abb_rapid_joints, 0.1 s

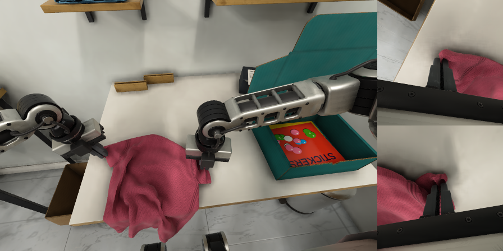R joints 77 34 -103 119 -110 77 101, 329 -90 795, 1 1 -100, -23 -97 -1, 5. L joints 47 57 -61 110 -109 79 67, 408 221 806, 7 -19 -98, 32 -93 20, 3. Torso joints 379. Base. Head -8 50. Camera 116 -11 1248, 64 -9 -77, -14 -99 0
T_ROB_R: MoveAbsJ [77.2,33.5,-103.3,118.5,-109.7,77.4,101.5], vmax, fine, tool0;
T_ROB_R: g_MoveTo 4.6;
T_ROB_L: MoveAbsJ [47.2,56.7,-61.1,110.4,-109.1,79.2,66.7], vmax, fine, tool0;
T_ROB_L: g_MoveTo 2.5;
Set_torso [379.2];
Set_base [0.0,0.0,0.0];
Set_head [-8.0,50.1];

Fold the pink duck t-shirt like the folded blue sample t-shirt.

T_ROB_R: MoveAbsJ [77.1,33.7,-103.4,118.5,-110.0,77.1,101.3], vmax, fine, tool0;
T_ROB_R: g_MoveTo 0.0;
T_ROB_L: MoveAbsJ [47.2,56.7,-61.1,110.4,-109.1,79.2,66.8], vmax, fine, tool0;
T_ROB_L: g_MoveTo 0.0;
Set_base [-0.2,0.0,0.0];
